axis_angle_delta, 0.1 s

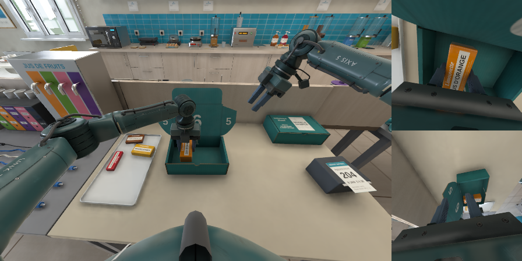R 564 -217 252, 7 41 -91, -100 0 -7, 41. L 509 38 69, 0 1 -100, -1 -100 -1, 47. Base. Head 0 40. Camera 115 -1 501, 77 0 -64, 0 -100 0

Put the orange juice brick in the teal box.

right position: 0.0 0.0 0.0
left position: 0.1 0.1 -3.6; rotation: -0.76 -0.65 -0.05 0.3; gripper: 4.5
head: 0.0 0.1
